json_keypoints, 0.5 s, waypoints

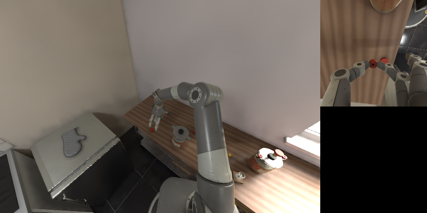R 617 286 130, 1 0 -100, -93 38 -1, 19, tips 0 -23 175, 30 96 176, 0 19 178, -30 96 176. Base. Camera 21 171 882, 71 13 -69, 18 -98 0
{"arm": {"points": [615.7, 285.8, 250.5, 635.3, 278.6, 130.7, 598.8, 293.5, 130.3], "thumb": [0.0, -23.5, 175.3], "index": [30.3, 96.0, 175.9], "middle": [0.0, 19.3, 177.7], "ring": [-30.3, 96.2, 175.5]}, "base": [0.0, 0.0, 0.000]}

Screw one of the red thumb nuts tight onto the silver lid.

{"arm": {"points": [563.8, 185.2, 320.8, 575.2, 180.1, 200.8, 552.2, 189.5, 200.8], "thumb": [0.0, -14.1, 172.4], "index": [30.3, 94.2, 175.8], "middle": [0.0, 4.6, 172.1], "ring": [-30.3, 94.6, 176.0]}}
